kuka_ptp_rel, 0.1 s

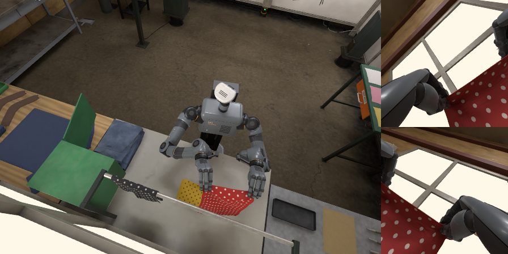R joints 64 35 -25 113 -2 -61 51, 638 -56 1427, 92 19 -34, 34 7 94, 0, tips 14 43 123, 24 50 125, 6 52 126, -13 48 121. L joints 58 32 -15 117 -2 -65 40, 633 137 1425, 93 -10 -36, -35 3 -93, 0, tips 14 -40 124, 24 -50 125, 6 -49 126, -13 -48 121. Torso joints 643. Base. Camera 856 -144 2290, -51 -4 -86, -16 99 5

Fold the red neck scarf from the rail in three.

R: PTP_REL {A1 0.39, A2 -0.44, A3 -0.55, A4 -0.83, A5 -0.36, A6 0.22, A7 0.12}
L: PTP_REL {A1 -0.48, A2 0.17, A3 0.42, A4 -0.30, A5 0.32, A6 0.66, A7 -0.07}
SET_base({forward -13.8, left 0.3, turn_left -2.83})
